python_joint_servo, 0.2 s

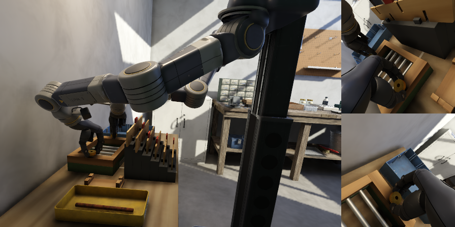R joints -61 56 66 52 -87 -81 87, 536 -22 79, 0 0 -100, 39 -92 0, 21, tips 15 29 124, 24 66 125, 6 65 125, -10 43 56, -22 42 51. L joints 29 64 -79 42 101 -86 -105, 535 178 79, 0 0 -100, 38 93 0, 22, tips 14 -28 124, 24 -64 125, 7 -66 125, -10 -43 56, -22 -42 51. Torso joints 655. Base. Camera 209 765 369, 9 -97 -21, -99 -10 7
right.servo_j([-1.071, 0.973, 1.158, 0.911, -1.511, -1.416, 1.515])
right.gripper.move(0.021)
right.move_thumb(0.015, 0.029, 0.124)
right.move_index(0.024, 0.066, 0.125)
right.move_middle(0.006, 0.065, 0.125)
right.move_ring(-0.010, 0.043, 0.056)
right.move_little(-0.022, 0.042, 0.051)
left.servo_j([0.515, 1.120, -1.374, 0.739, 1.760, -1.498, -1.826])
left.gripper.move(0.022)
left.move_thumb(0.014, -0.028, 0.124)
left.move_index(0.024, -0.064, 0.125)
left.move_middle(0.007, -0.066, 0.125)
left.move_ring(-0.010, -0.043, 0.056)
left.move_little(-0.022, -0.042, 0.051)
torso.move(0.655)
base.move(0.000, 0.000, 0.000)

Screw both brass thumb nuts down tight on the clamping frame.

right.servo_j([-1.073, 0.970, 1.158, 0.923, -1.501, -1.407, 1.478])
right.gripper.move(0.007)
right.move_thumb(0.015, 0.030, 0.124)
right.move_index(0.024, 0.065, 0.125)
right.move_middle(0.006, 0.064, 0.125)
right.move_ring(-0.011, 0.044, 0.055)
right.move_little(-0.021, 0.042, 0.051)
left.servo_j([0.519, 1.118, -1.368, 0.743, 1.759, -1.489, -1.805])
left.gripper.move(0.008)
left.move_thumb(0.014, -0.029, 0.124)
left.move_index(0.024, -0.063, 0.125)
left.move_middle(0.007, -0.065, 0.125)
left.move_ring(-0.010, -0.044, 0.056)
